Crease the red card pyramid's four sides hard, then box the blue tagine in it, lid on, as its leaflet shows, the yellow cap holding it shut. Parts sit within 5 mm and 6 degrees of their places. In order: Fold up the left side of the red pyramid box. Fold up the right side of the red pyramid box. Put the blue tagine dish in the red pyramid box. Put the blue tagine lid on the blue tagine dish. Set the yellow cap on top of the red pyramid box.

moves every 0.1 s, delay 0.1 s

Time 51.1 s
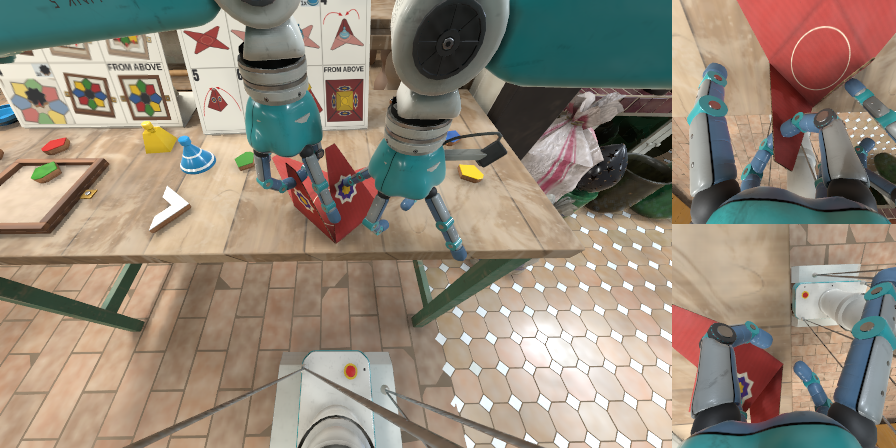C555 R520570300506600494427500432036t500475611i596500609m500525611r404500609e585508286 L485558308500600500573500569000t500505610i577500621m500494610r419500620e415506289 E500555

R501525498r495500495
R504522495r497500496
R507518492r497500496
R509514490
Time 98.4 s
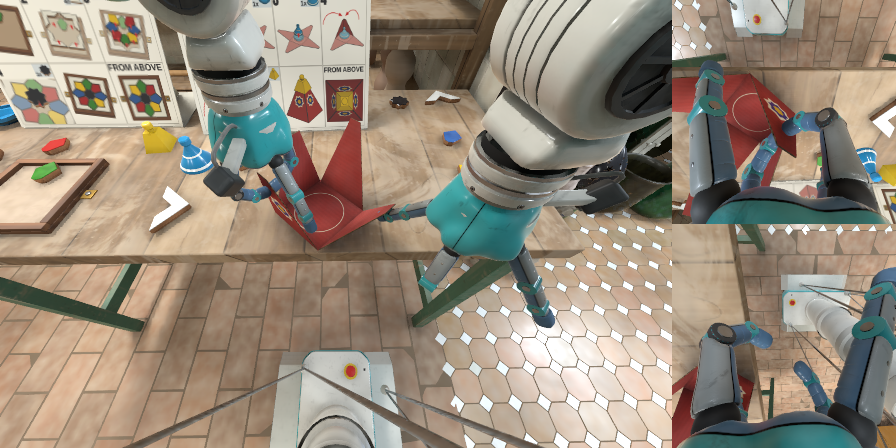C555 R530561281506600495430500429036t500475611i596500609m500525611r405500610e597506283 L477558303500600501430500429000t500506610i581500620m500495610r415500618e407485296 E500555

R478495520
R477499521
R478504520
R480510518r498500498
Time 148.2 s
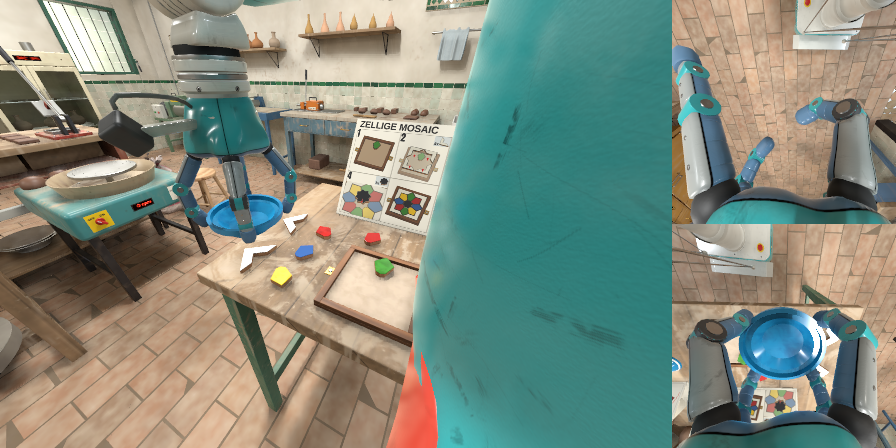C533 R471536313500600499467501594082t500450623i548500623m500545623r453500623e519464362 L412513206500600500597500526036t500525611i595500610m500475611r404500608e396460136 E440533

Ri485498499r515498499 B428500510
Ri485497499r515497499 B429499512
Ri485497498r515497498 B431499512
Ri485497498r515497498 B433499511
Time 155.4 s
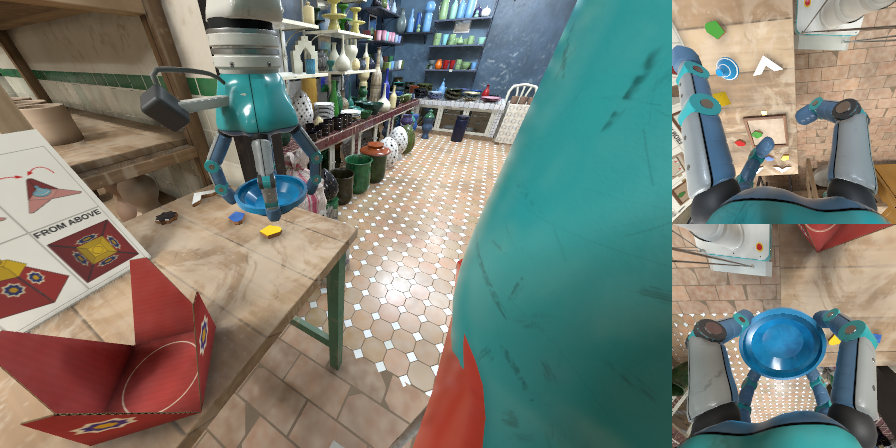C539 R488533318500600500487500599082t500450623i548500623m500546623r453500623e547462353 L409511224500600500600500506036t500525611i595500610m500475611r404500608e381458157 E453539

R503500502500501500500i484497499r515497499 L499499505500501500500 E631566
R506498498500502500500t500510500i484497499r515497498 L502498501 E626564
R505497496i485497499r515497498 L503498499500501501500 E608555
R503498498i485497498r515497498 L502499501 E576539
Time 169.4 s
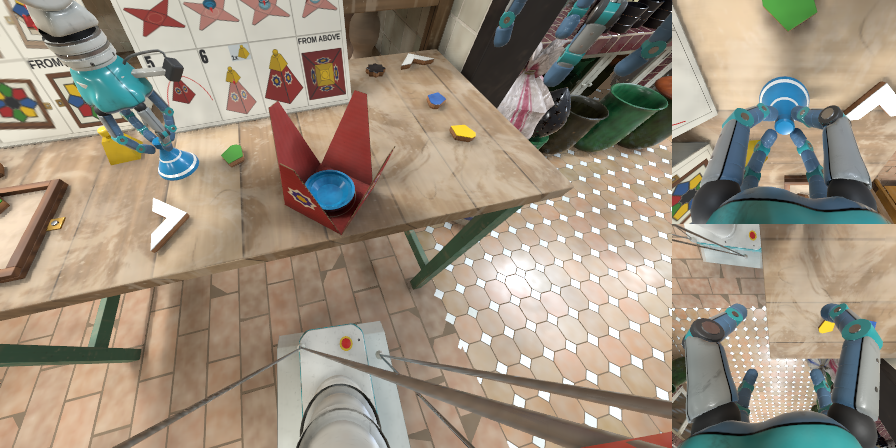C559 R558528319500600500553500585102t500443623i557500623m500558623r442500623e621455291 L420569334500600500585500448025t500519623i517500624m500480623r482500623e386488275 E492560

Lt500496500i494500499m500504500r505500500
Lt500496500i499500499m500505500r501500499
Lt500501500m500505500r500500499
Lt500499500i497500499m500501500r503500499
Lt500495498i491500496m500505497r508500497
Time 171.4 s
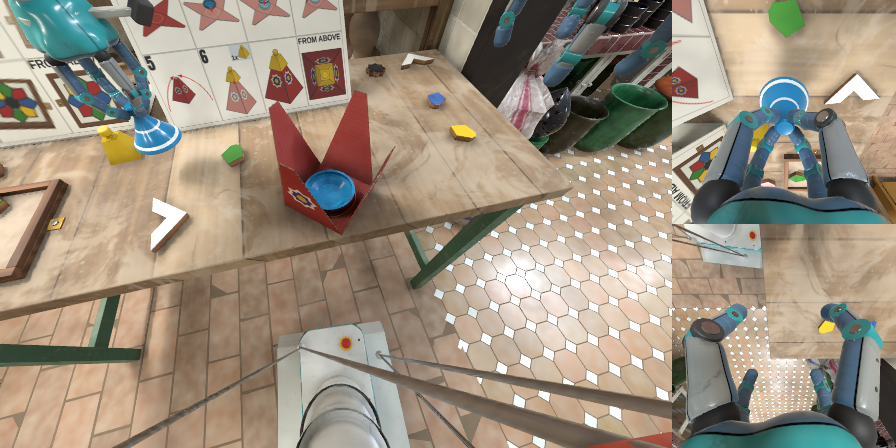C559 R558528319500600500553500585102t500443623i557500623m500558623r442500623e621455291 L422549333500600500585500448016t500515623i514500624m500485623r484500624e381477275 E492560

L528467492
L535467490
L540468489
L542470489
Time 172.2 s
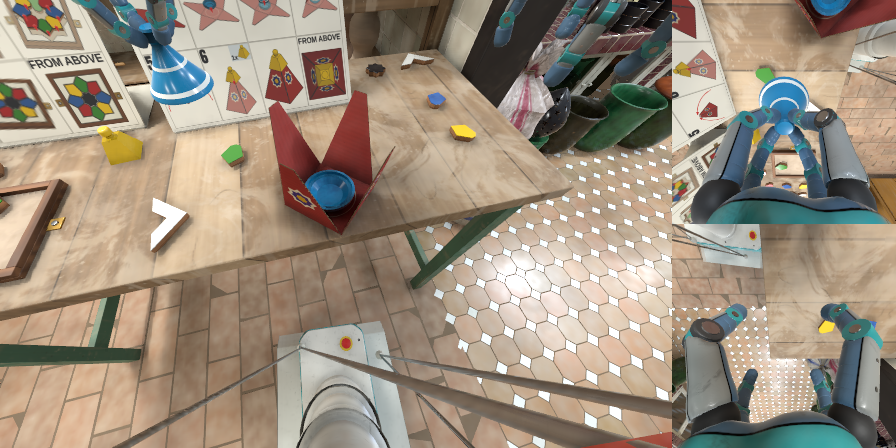C559 R558528319500600500553500585102t500443623i557500623m500558623r442500623e621455291 L455525325500600500585500448016t500515623i514500624m500485623r484500624e396468286 E492560

L550496487
L551497487i485501493r515501493
L550498487
L547497487
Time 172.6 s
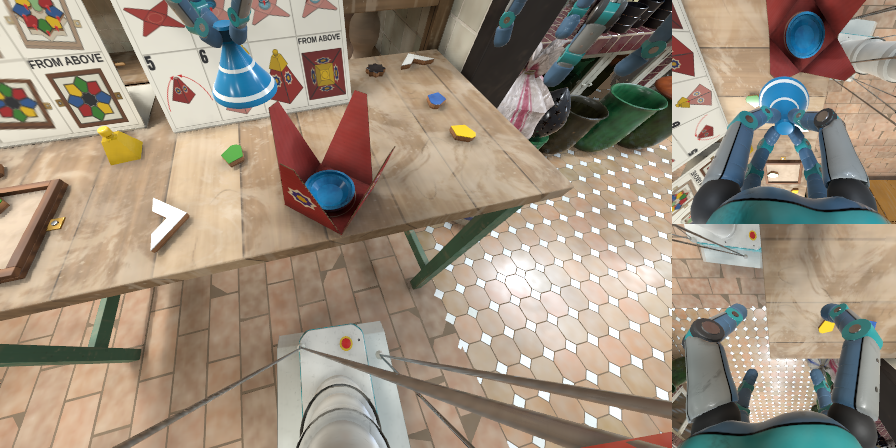C559 R558528319500600500553500585102t500443623i557500623m500558623r442500623e621455291 L475524320500600499585499447016t500515623i514500624m500485623r484500624e408468290 E492560

L540498488i485501492r515501492
L531501491501500500500
L523506494i485501492r515501492
L515511496i485501493r515501493
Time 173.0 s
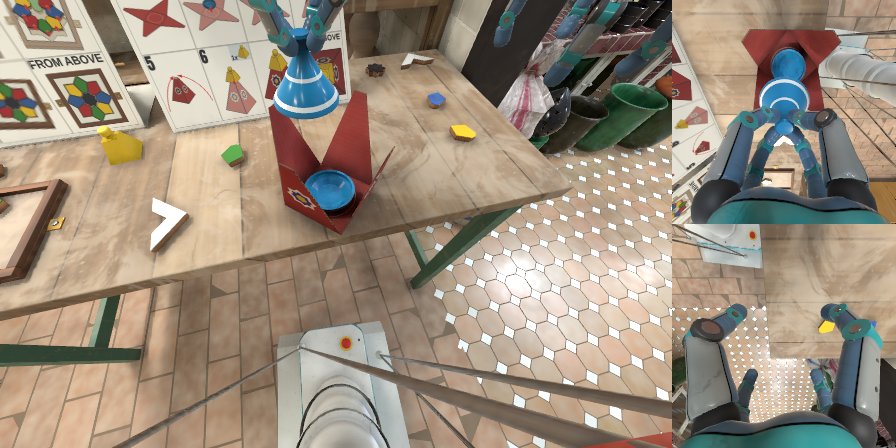C559 R558528319500600500553500585102t500443623i557500623m500558623r442500623e621455291 L493524315500600500585500448016t500515623i514500624m500485623r485500624e423468293 E492560

L508520497i485501493r515501493
L503530498i485501493r515501493
L500537499i485501492r515501493
L500542500i485501492r515501493
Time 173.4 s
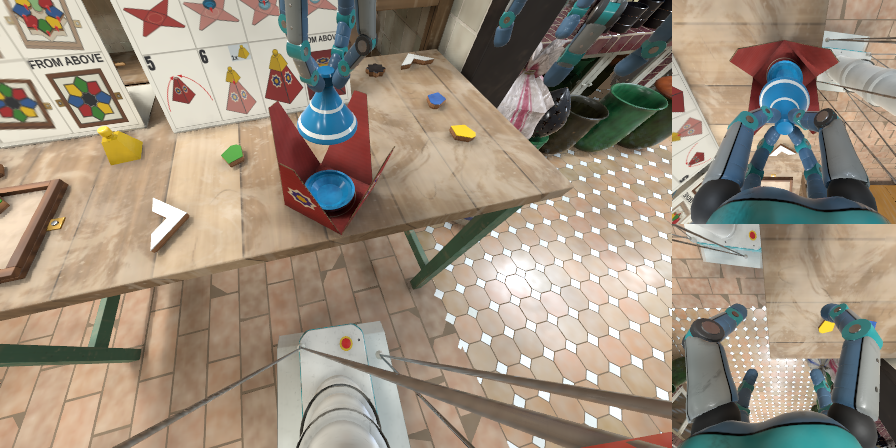C559 R558528319500600500553500585102t500443623i557500623m500558623r442500623e621455291 L497536314500600500585500448016t500515623i514500624m500485623r484500624e428476293 E492560

L500544499i485501492r515501493
L500541499i485502492r515502492
L500534499i485502492r515502492
L499524499i485502492r515502492
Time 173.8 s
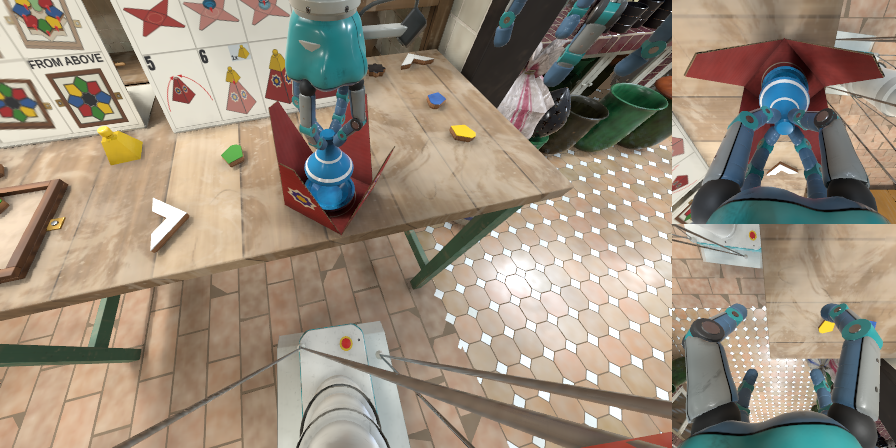C559 R558528319500600500553500585102t500443623i557500623m500558623r442500623e621455291 L497555314500600500585500448016t500515623i514500624m500485623r484500624e430486290 E492560

L499513499i485502493r515502493
Li485502493r515502493
Li485502492r515502493
Li485502492r515502493
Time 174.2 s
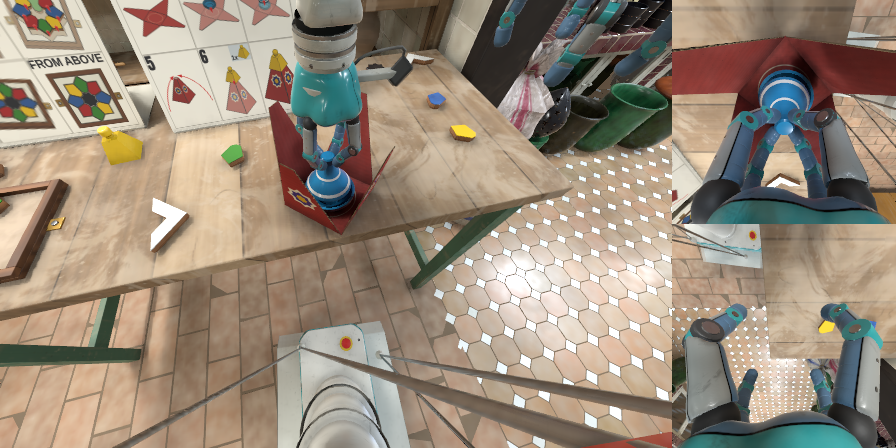C559 R558528319500600500553500585102t500443623i557500623m500558623r442500623e621455291 L497560314500600500585500448016t500515623i514500624m500485623r484500624e430488289 E492560

Li485502492r515502493
L501499499i485502492r515502493
L501501499i485502492r515502493
L501503498i485502492r515502493
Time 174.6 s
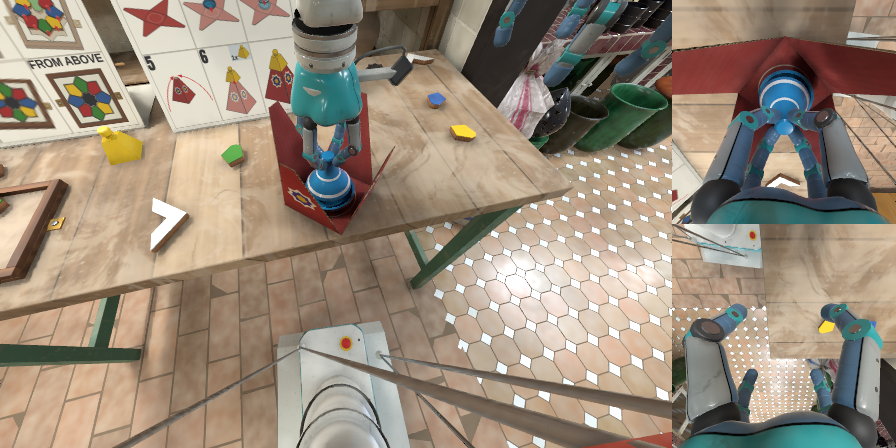C559 R558528319500600500553500585102t500443623i557500623m500558623r442500623e621455291 L497560314500600500585500448016t500515623i514500624m500485623r484500624e431488289 E492560

L501503498i485502492r515502492
Li485502492r515502492
Li485502492r515502492
L500499499i485502492r515502493
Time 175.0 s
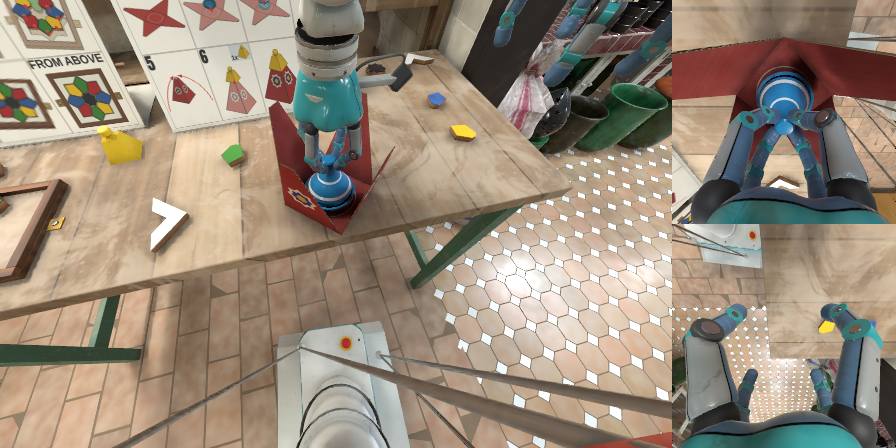C559 R558528319500600500553500585102t500443623i557500623m500558623r442500623e621455291 L497562314500600500585500448016t500515623i514500624m500485623r484500623e431488289 E492560

Li485502492r515502493
Li485502492r515502493
L500499499i485502492r515502493
L501500499i485502492r515502493
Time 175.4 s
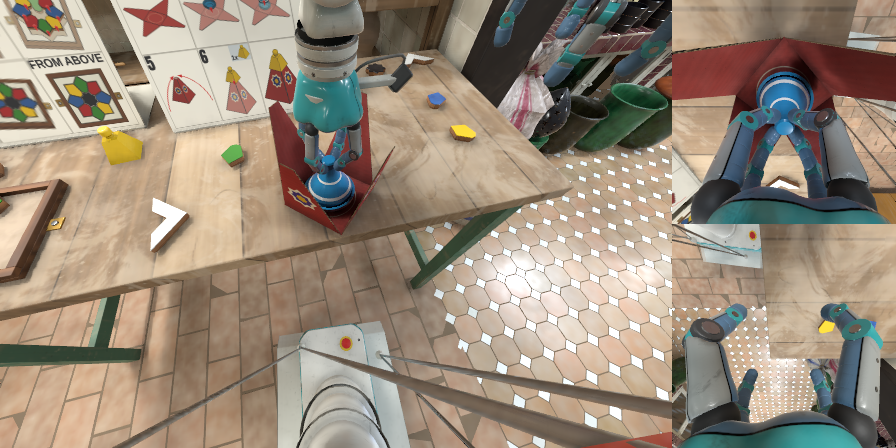C559 R558528319500600500553500585102t500443623i557500623m500558623r442500623e621455291 L497562314500600500585500448016t500515623i514500624m500485623r484500624e431488289 E492560

L501502499i485502492r515502493
L500503499i485502492r515502493
L499503499i485502492r515502493
L500504499i485502493r515502493
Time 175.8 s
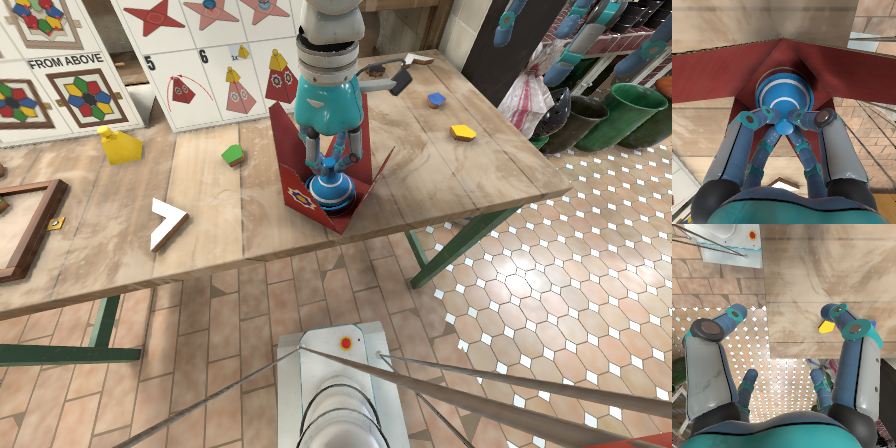C559 R558528319500600500553500585102t500443623i557500623m500558623r442500623e621455291 L498563314500600500585500448016t500515623i514500624m500485623r484500624e431489289 E492560

L500504499i486502493r515502493
Li486502493r515502492
Li486502493r515502492
Li486502493r515502492
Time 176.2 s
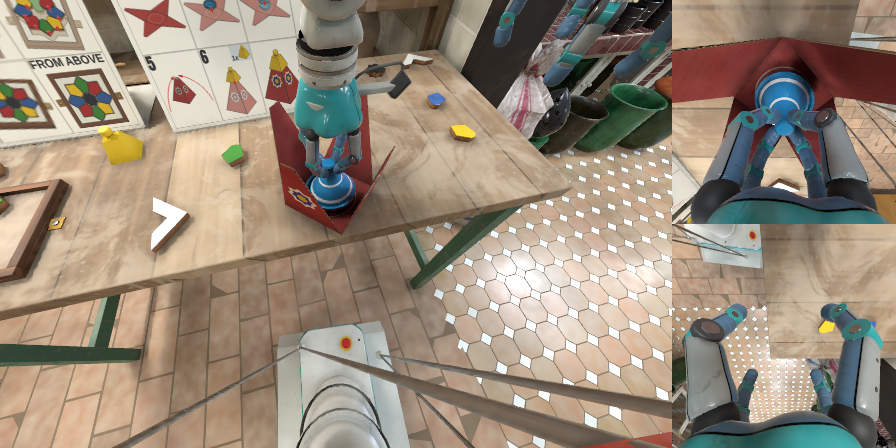C559 R558528319500600500553500585102t500443623i557500623m500558623r442500623e621455291 L497564314501600500585500448016t500515623i513500623m500485623r484500624e431489289 E492560

Li486502493r515502493
L500502499i486502493r515502493
L500500499i486502493r515502493
L500498499i486502493r515502493
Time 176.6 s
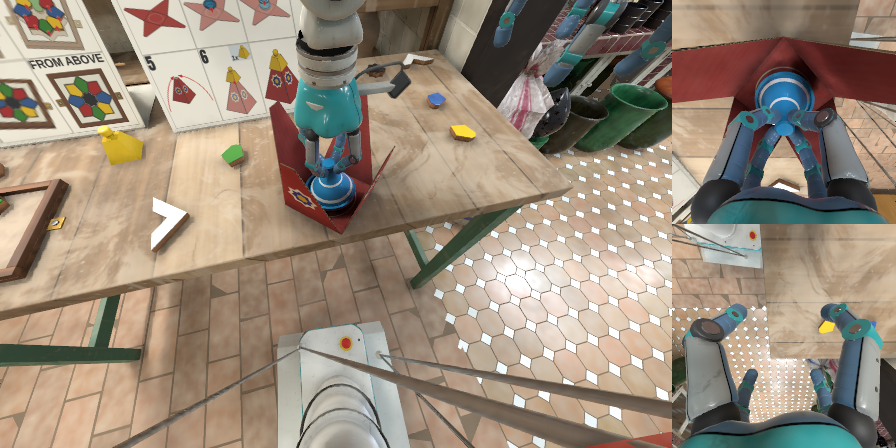C559 R558528319500600500553500585102t500443623i557500623m500558623r442500623e621455291 L497564314501600500585500448016t500515623i513500623m500485623r484500624e431489289 E492560

L500497499i486502493r515502493
L499498499i486502493r516502492
L499501499i486502493r516502492
L500502499i486502493r515502493
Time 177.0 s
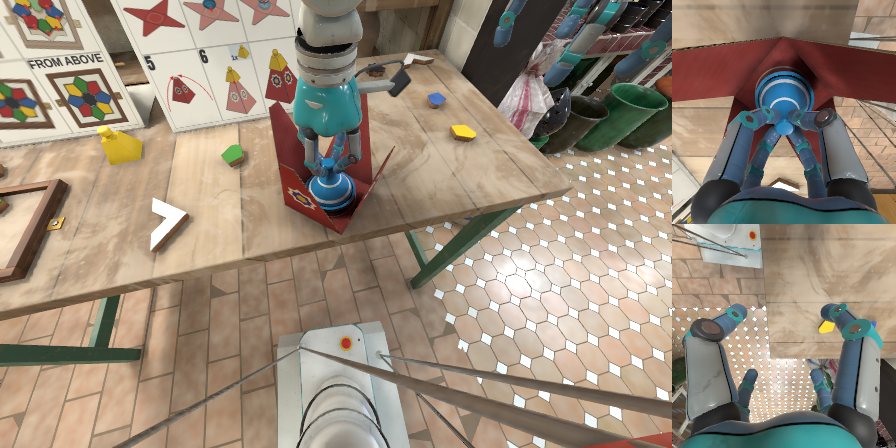C559 R558528319500600500553500585102t500443623i557500623m500558623r442500623e621455291 L497563313500600500585500448016t500515623i514500624m500485623r484500624e431489289 E492560

L500502499i486502493r515502493
L500502499i486502493r515502493
Li485502493m499512494r515502493
Li485502493m499512494r515502493
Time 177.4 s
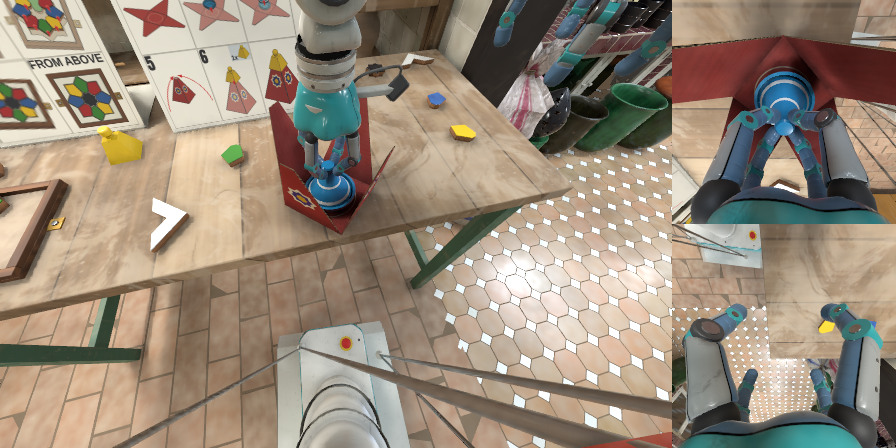C559 R558528319500600500553500585102t500443623i557500623m500558623r442500623e621455291 L497564313500600500585500448016t500515623i514500624m500485623r484500623e431490289 E492560

Li485502493m499512494r515502493
Li485502493m499512494r515502493
Lt500496498i492501497m500506497r508501497
Lt500501500i499500500m500501500r501500500
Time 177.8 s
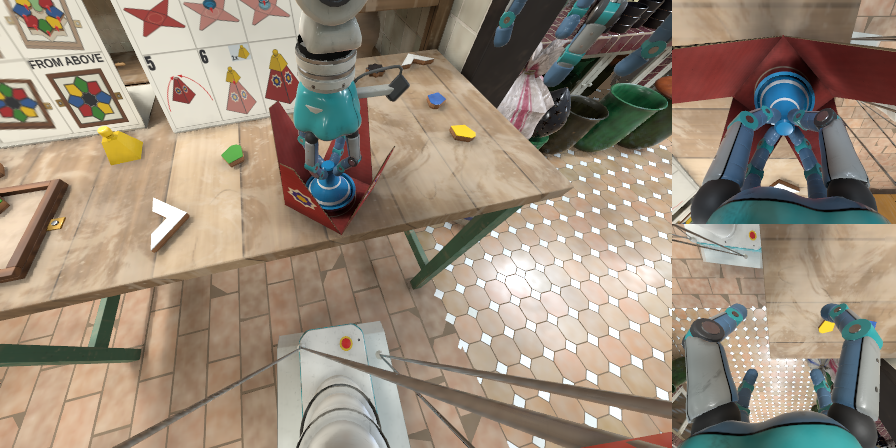C559 R558528319500600500553500585102t500443623i557500623m500558623r442500623e621455291 L497564313500600500585500448016t500515623i514500624m500485623r484500623e431490289 E492560

Lt500501500i501500500m500499500r499500500
Lt500503500i503500500m500497500r497500500
Lt500503500i504500500m500496500r496500500
Lt500507500i510500499m500492500r493500499
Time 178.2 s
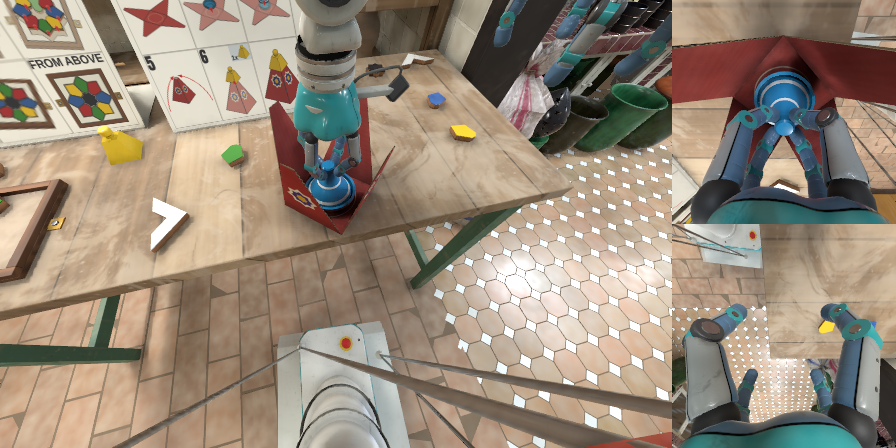C559 R558528319500600500553500585102t500443623i557500623m500558623r442500623e621455291 L497565313500600500585500448020t500517623i516500624m500484623r483500624e431490289 E492560

Lt500505500i508500499m500494500
Li505500499
Lr498500500
Lt500501500
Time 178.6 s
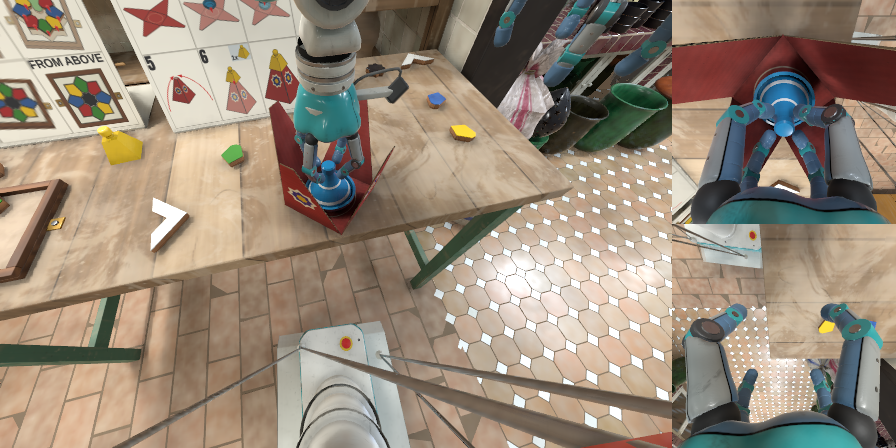C559 R558528319500600500553500585102t500443623i557500623m500558623r442500623e621455291 L497565313500600500585500448033t500523623i524500623m500477623r476500623e431490289 E492560

hold
hold
L500489499t500505500i505500500m500495500r495500500
L500479499e495493502
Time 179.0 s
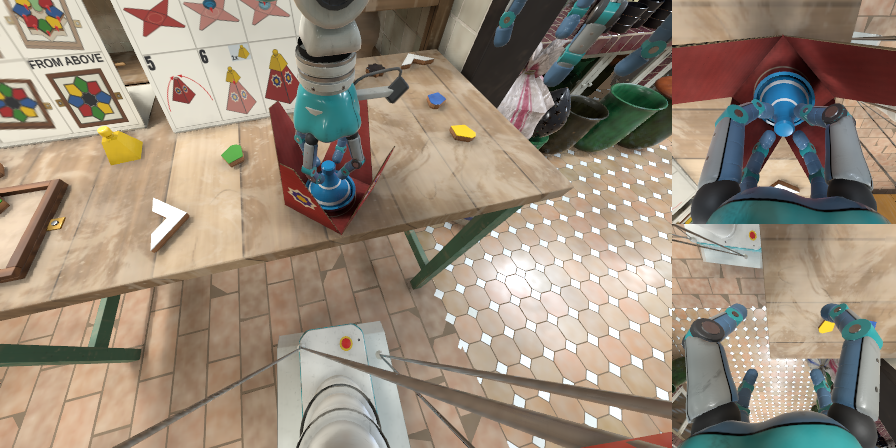C559 R558528319500600500553500585102t500443623i557500623m500558623r442500623e621455291 L497565313500600500585500448034t500524623i524500623m500477623r476500623e431490289 E492560

L500469499r496500500
L500461499
L501456500
L501456499
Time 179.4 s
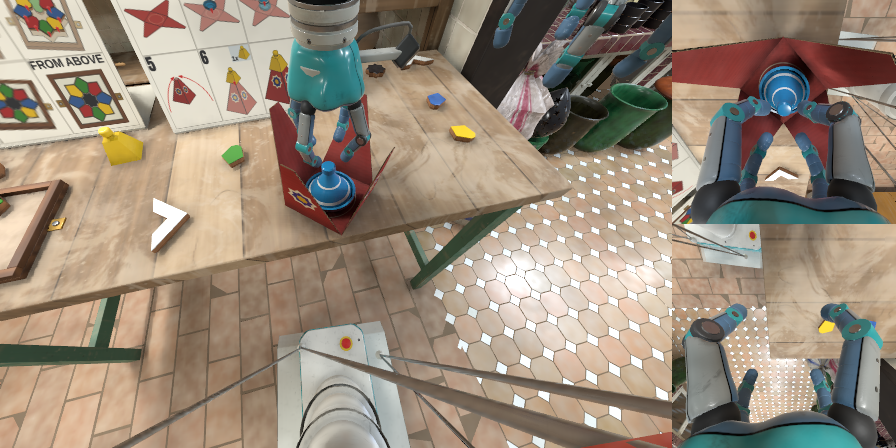C559 R558528319500600500553500585102t500443623i557500623m500558623r442500623e621455291 L497550313501600500585500448043t500529623i528500623m500472623r471500623e428482291 E492560

L497464500
L492473501
L485482503500502500500
L479490504499505500500
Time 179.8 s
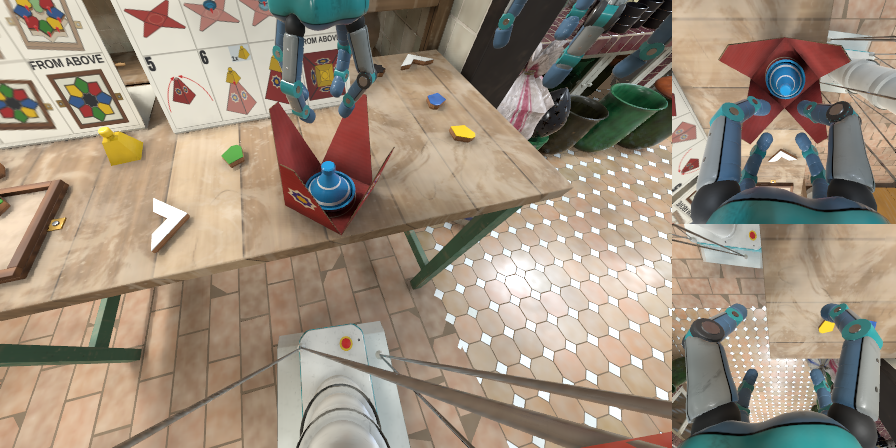C559 R558529319500600500553500585102t500443623i557500623m500558623r442500623e621455291 L495536314500600500585500447043t500529623i529500623m500472623r471500623e424475292 E492560

L469495507499507500500
L460498510500508500500
L453500511500508500500
L450500512500509500500
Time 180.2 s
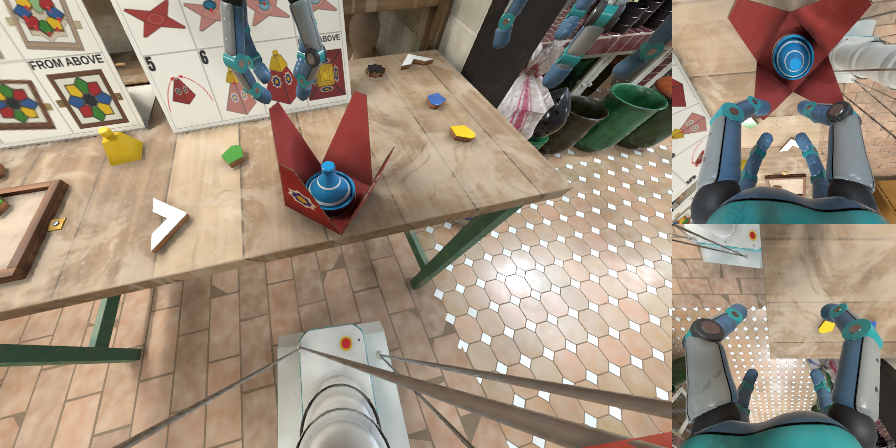C559 R558529319500600500553500585102t500443623i557500623m500558623r442500623e621455291 L480535318500600500579500438043t500529623i529500623m500472623r471500623e410473290 E492560

L450500513500509500500
L449500512500509500500
L449500512500510500500
L450501513500510501500
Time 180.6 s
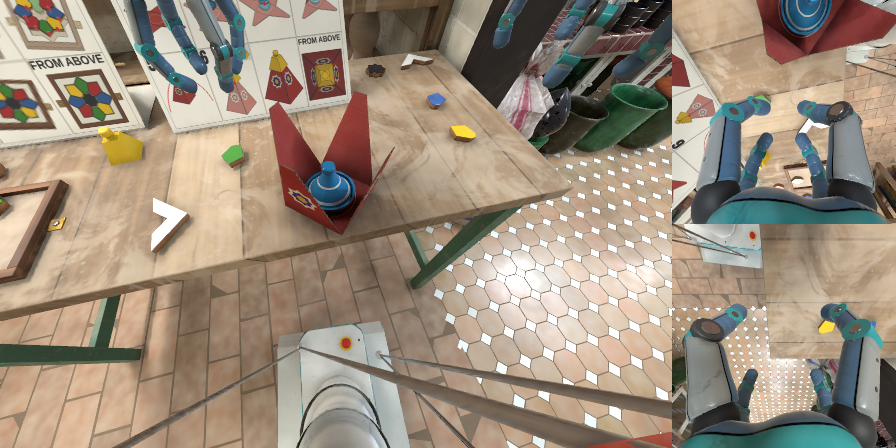C559 R558529319500600500553500585102t500443623i557500623m500558623r442500623e621455291 L457536324501600500569500428043t500529623i529500623m500472623r471500623e394471284 E492560

L450504513499509501500
L450506512499509500500
L449508512500509500500
L450509512501509500500
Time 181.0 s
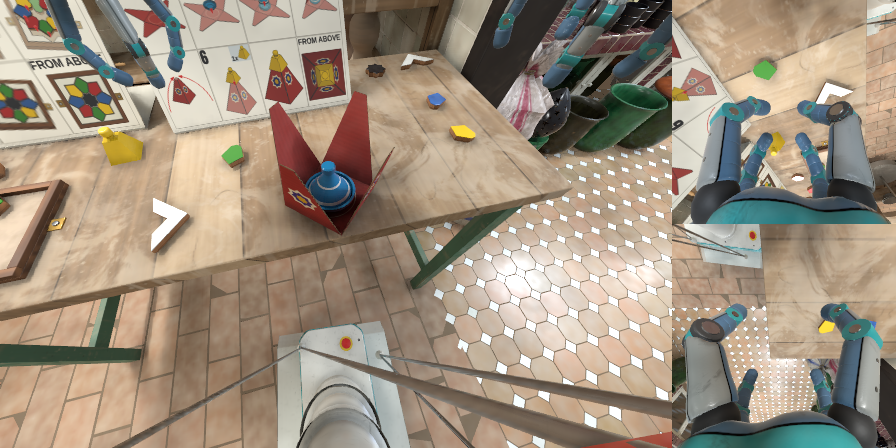C559 R558529319500600500553500585102t500443623i557500623m500558623r442500623e621455291 L438538330500600499560499420043t500529623i529500623m500472623r471500623e386471280 E492560

L451510512500509500500
L451511512500509500500
L451511513500509500500
L451510512500509500500
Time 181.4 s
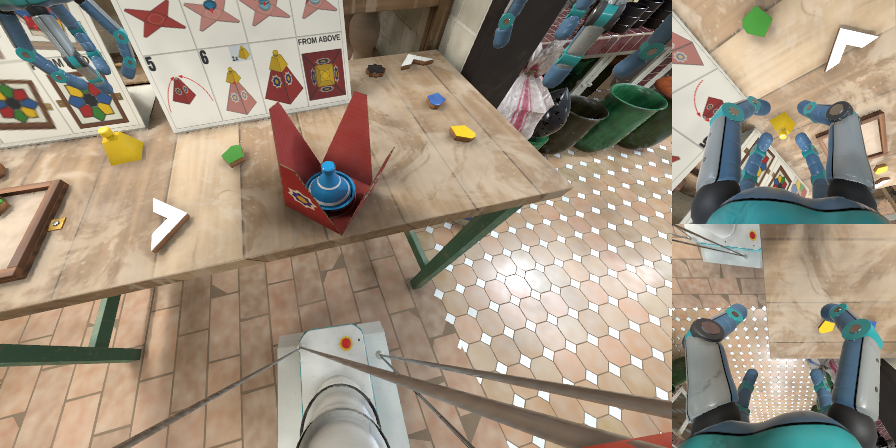C559 R558528319500600500553500585102t500443623i557500623m500558623r442500623e621455291 L415543336500600499548499412043t500529623i529500623m500472623r471500623e379472274 E492560

L455509511500509500500
L461508509501508500500
L471505507501506501500
L481503504500504501500
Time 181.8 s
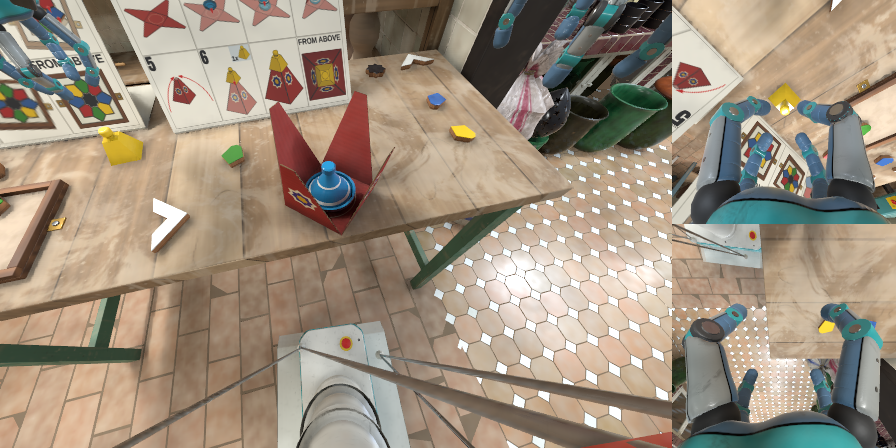C559 R558528319500600500553500585102t500443623i557500623m500558623r442500623e621455291 L394548342501600500535500406043t500529623i529500623m500472623r471500623e379475273 E492560

L491501502
hold
hold
hold
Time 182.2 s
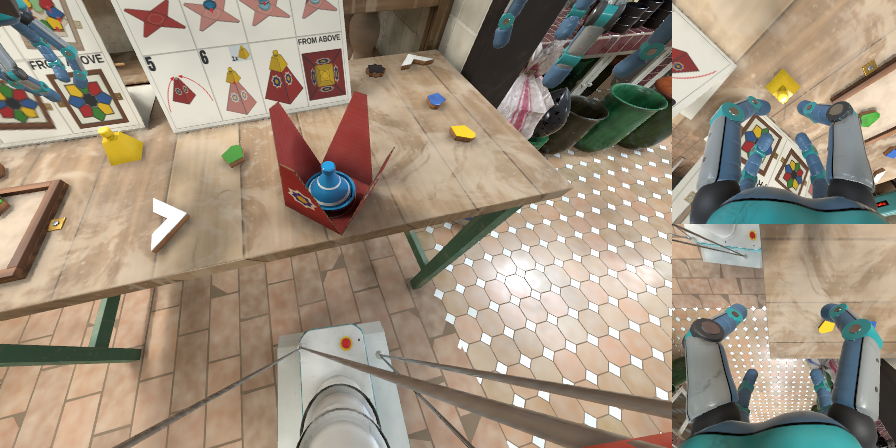C559 R558528319500600500553500585102t500443623i557500623m500558623r442500623e621455291 L390549343500600499533499406043t500529623i529500623m500472623r471500623e379476274 E492560

L499506500
L499515500
L499525500500501500500
L498531501
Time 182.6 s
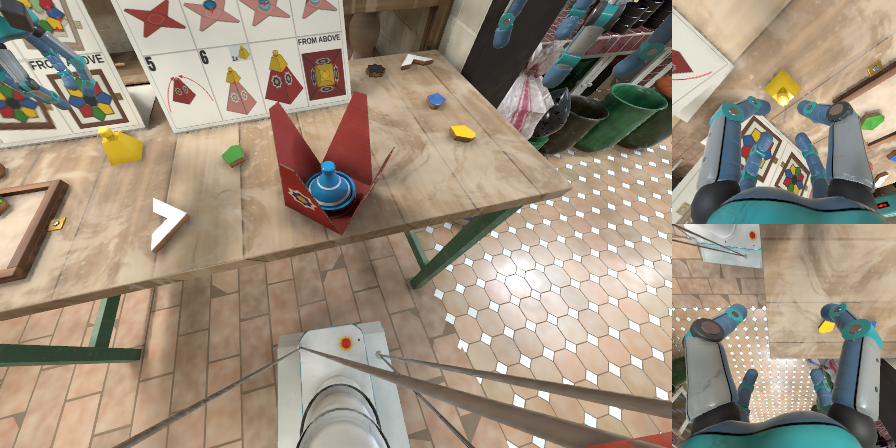C559 R558528319500600500553500585102t500443623i557500623m500558623r442500623e621455291 L390556343500600499533499405043t500529623i529500623m500472623r471500623e382480275 E492560

L498531501
L499527500
L500520499
L500514499
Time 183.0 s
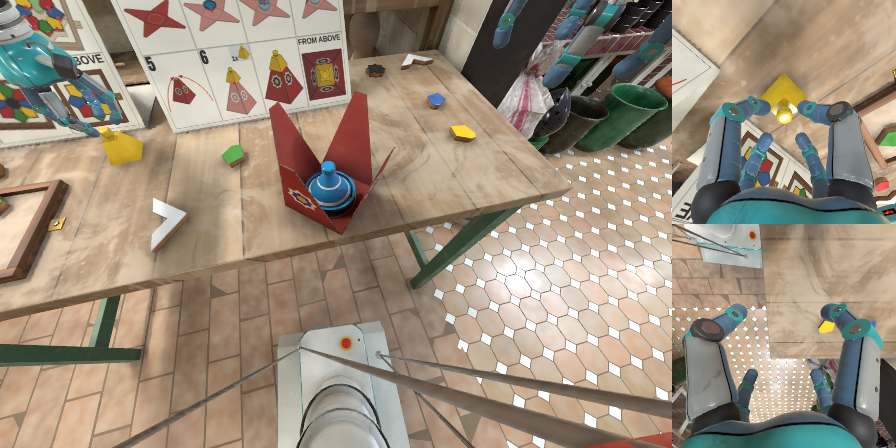C559 R558529319500600500553500585102t500443623i557500623m500558623r442500623e621455291 L389569343500600499532499405043t500529623i529500623m500472623r471500623e387487276 E492560

L500506500
hold
hold
Lt500496500i496500500m500504500r504500500
Lt500495500i495500500r505500500
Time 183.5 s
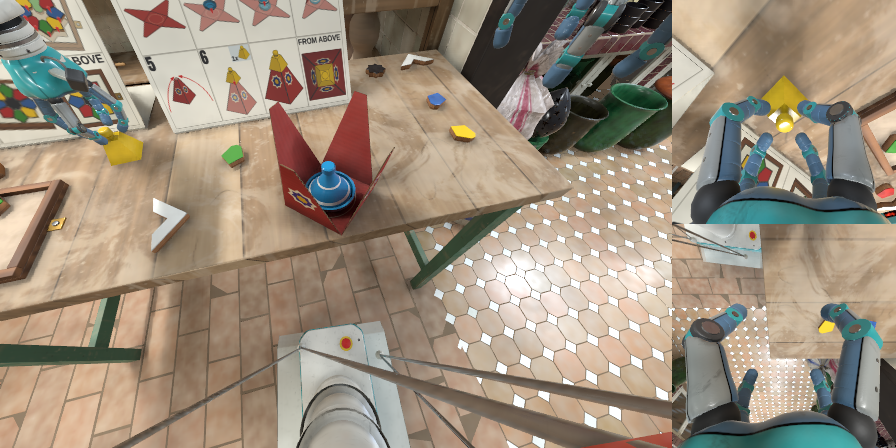C559 R558528319500600500553500585102t500443623i557500623m500558623r442500623e621455291 L389570344500600499532499405042t500528623i528500623m500472623r472500623e389488277 E492560

Li495500500m500504500
Lt500495500i495500500m500504500r505500500
Lt500495500i495500500m500504500r505500500
Li495500500m500504500r505500500
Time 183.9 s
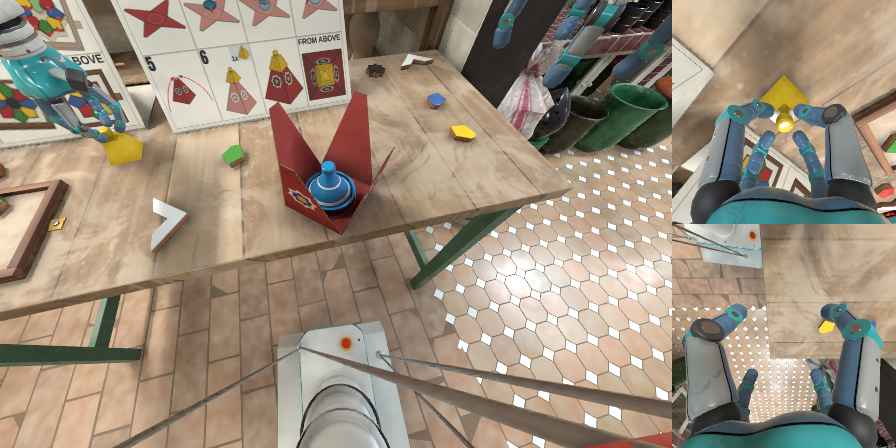C559 R558528319500600500553500585102t500443623i557500623m500558623r442500623e621455291 L389570344500600499532499405032t500522623i523500623m500476623r477500623e389488277 E492560

Lt500495500i495500500m500504500r505500500
Lt500495500i495500500m500504500r505500500
Li495500500m500504500r505500500
Lt500495500i495500500m500505500r505500500
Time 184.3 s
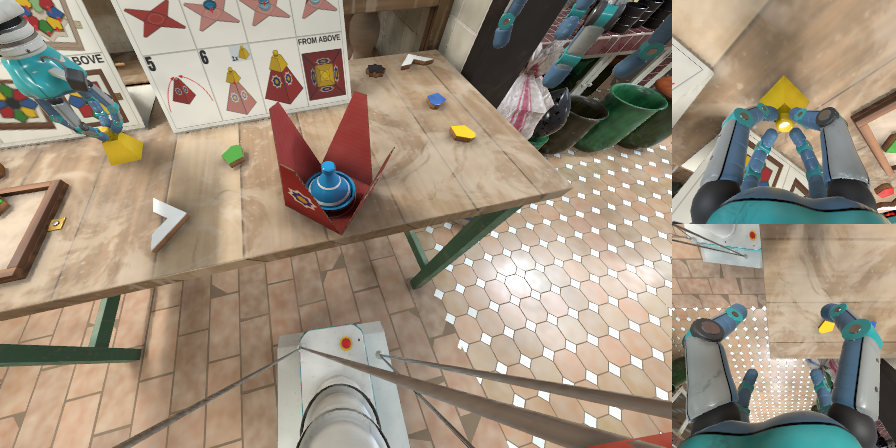C559 R558528319500600500553500585102t500443623i557500623m500558623r442500623e621455291 L389570344500600499532499405021t500516623i517500623m500481623r483500623e389488277 E492560

Lt500495500i494500500m500505500r505500500
Lt500501500i499500500m500505500r506500500
Lt500501499m500503500r501500499
Lt500495498i493500497m500505498r506500497
Lt500491497i487500494m500510495r511500494
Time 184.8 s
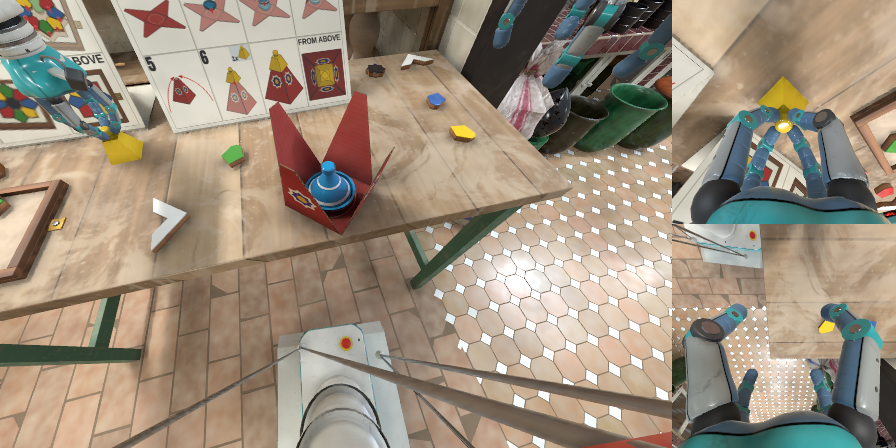C559 R558528319500600500553500585102t500443623i557500623m500558623r442500623e621455291 L389570344500600499532500405017t500516623i516500624m500485624r485500624e389488277 E492560

Lm500509495
hold
Lm500509495
Lt500493496
Lr511500494
hold
Rt500499500i501500500 Lm500510495
Rt500492499i509500499m500508499r492500499 Li488499494r511499495
Rt500475494i525500494m500525494r475500494 Li488499494r511499495
Rt500463484i539500483m500537485r461500483 Li488499494r511499495
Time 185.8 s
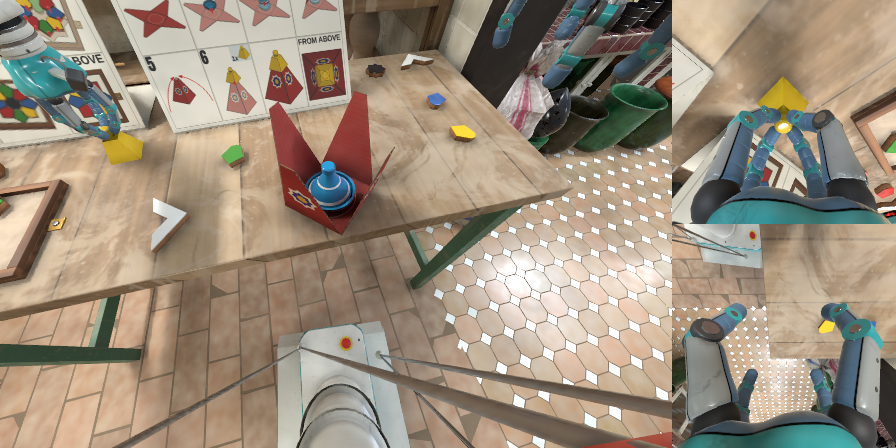C559 R558528319500600500553500585110t500438623i562500623m500561623r439500623e621455291 L389570344500600499532499405014t500513623i514500624m500485623r486500623e389488277 E492560

Rt500465480i537500478m500538477r462500478
Rt500476481i526500480m500526480r474500480
hold
Rm500505494
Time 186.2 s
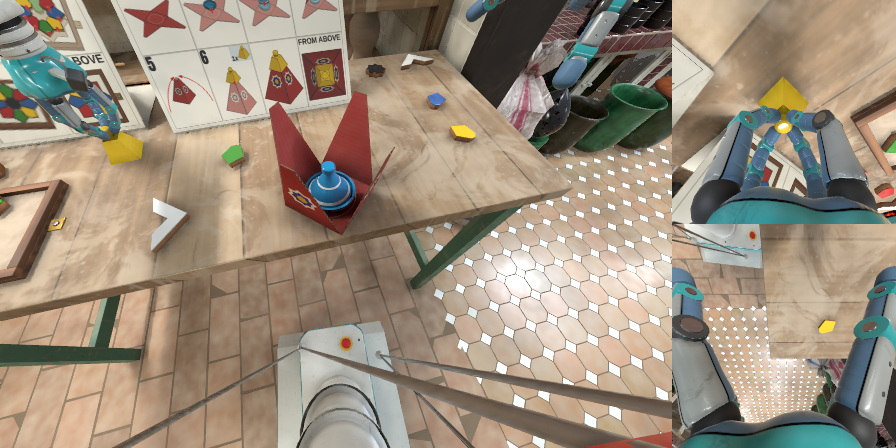C559 R558528319500600500553500585126t500398603i602500603m500601604r398500602e621455291 L389570344500600499532499405014t500513623i514500624m500485623r486500623e389488277 E492560

Rt500498497 Lt500492496i488499494r511499494
R499499499500499500500 L500497499i488499494m499510495r511499494
R495499499500497500500 L500490499i488498494m499510495r511498494
R490500498500494499500 L500481499i488498494m499510495r511498495
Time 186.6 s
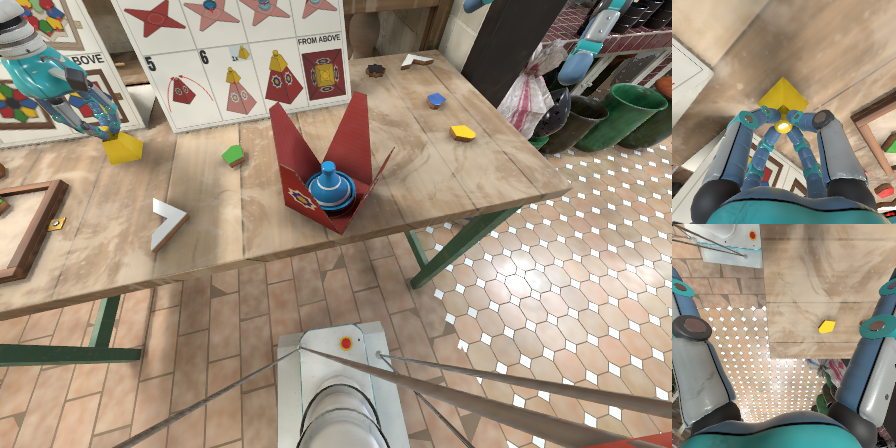C559 R558529319500600500552500585126t500397601i604500600m500603602r396500600e621455292 L390570344500600499532499405014t500513623i514500624m500485623r486500623e388487276 E492560

R483500497499489499500 L500472499i488498494m499510495r511498495
R478501497499485499500 L501464499i487498494m499510495r512498495
R474502497499483498500 L502463497t500491495i486498492m499512494r513498493
R472502497499482498500 L504466494500501500500t500490495i485498492m499513494r514498493
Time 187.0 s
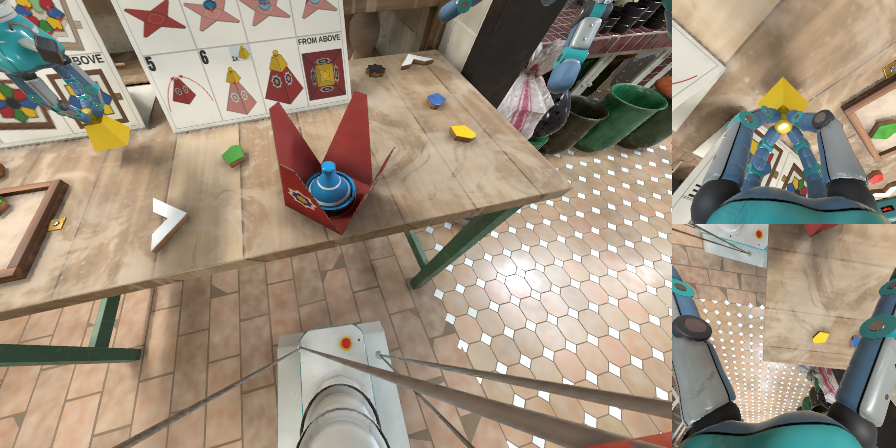C559 R550530318502600499536501593126t500397601i604500600m500603602r396500600e613457298 L390557344500600500532500405014t500513623i514500624m500485623r486500623e381479274 E492560

R471502497499482498500 L508473489500504500500i485498492m499512494r514498493
R471502496500482499500 L512478485500506500500i485498492m499513493r514498492
R472502496500482499500 L518482479500509499500i485498492m499513493r514498492
R472502496499482498500e471502514 L523484473500512499500i485498492m499513493r514498492
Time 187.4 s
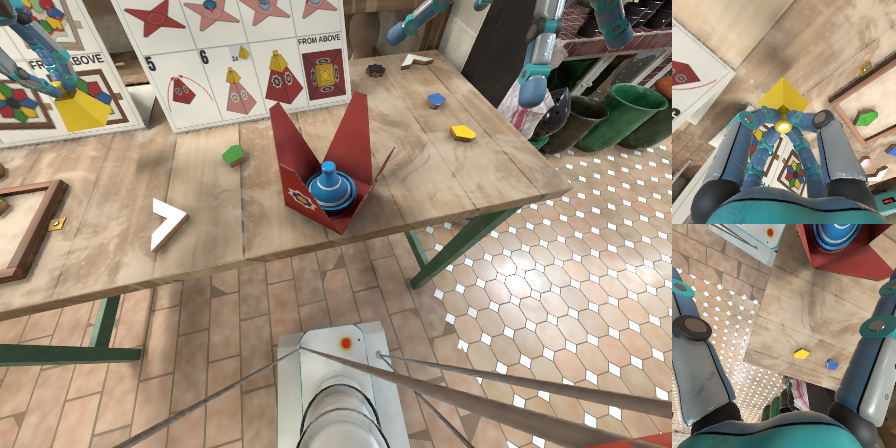C559 R537531317505600499508501600126t500397601i604500600m500603601r396500600e601460305 L394546339500600500526500403014t500513623i514500623m500485623r487500623e374473269 E492560

R472502496499482498500e470501513 L527484468499513500500i485498492m499512493r513498493
R471501496499482498500 L530484464499514500500i485498492m499512494r513498493
R472502496499482498500 L532484462499515500500i485497492m499512494r513497493
R472501497499482499500 L532483463500516500500i486497492m499513494r514497493
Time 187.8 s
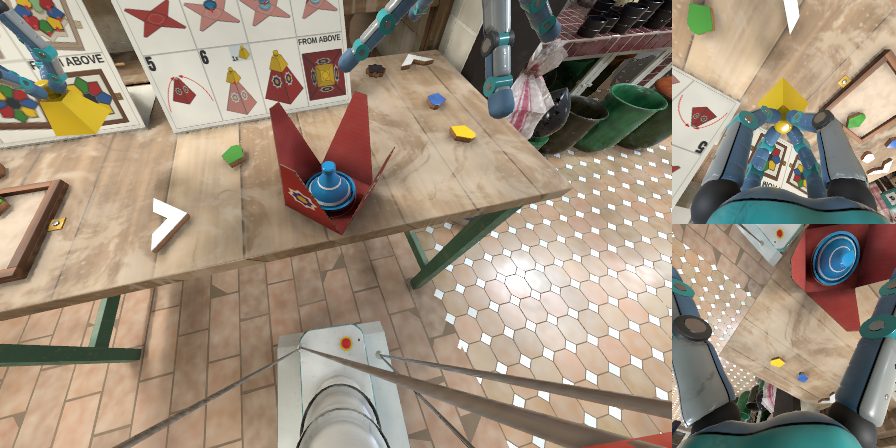C559 R525532316508600498480503598126t500397601i604500600m500603601r396500600e587461310 L406540324500600500505500400014t500513623i514500623m500485623r487500623e368468263 E492560

R472502496499482499500 L532483463500516500500i486497492m499513494r514497493
R472502496499481498500 L533483462499515499500i486497492m499513494r514497493
R472502497499481498500 L533483462499515499500i486497493m499513494r514497493
R472502497499482499500 L532484462499516500500i486497493m499513494r514497493
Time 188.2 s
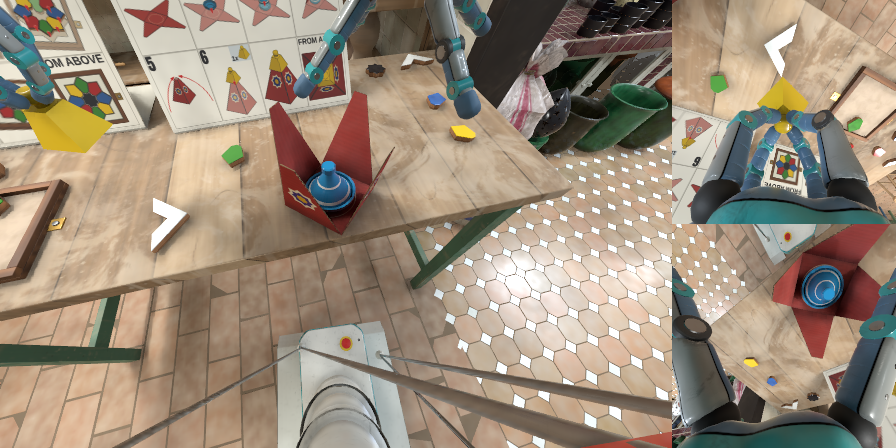C559 R512534316511599499454506588126t500397601i604500600m500603601r396500600e574463312 L420533308500600500481500402014t500513623i514500623m500485623r487500623e366464260 E492560

R475502496500482499500 L532484463499516500500i486497493m499513493r514497493
R478503496500483499500 L533483464500515500500i486497493m499513493r514497493
R482503497499485499500 L529485467500513500500i485497493m499513493r514497493
R485503498499486498500 L525487470499512500500i486497493m499512494r514497493
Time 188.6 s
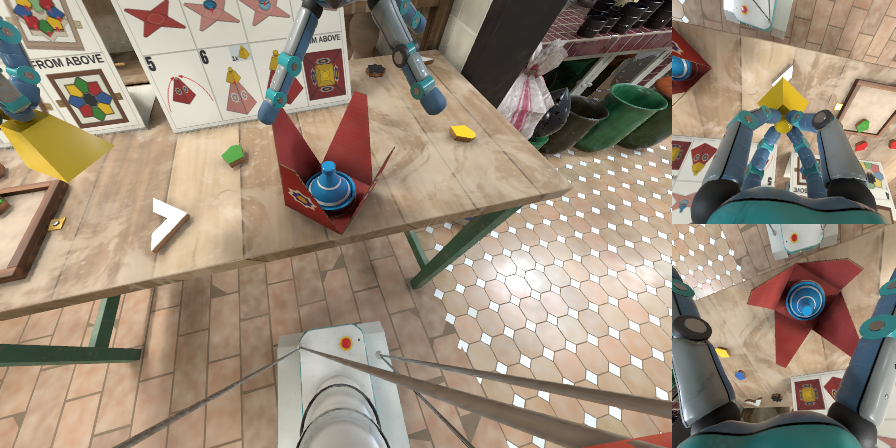C559 R502536315513599501432508573126t500397601i604500600m500604601r396500600e563465312 L434526292500600501459500409014t500513623i514500623m500486623r487500623e368462263 E492560

R487504498500489499500 L519490478499509499500i485497493m499512494r514497493
R489506498500492500500 L513493485500506500500i485497492m499512494r514497493
R493509498500493499500 L507495492500503500500i485497492m499512494r514497493
R497510499500493499500 Li485497492m499512493r514497492
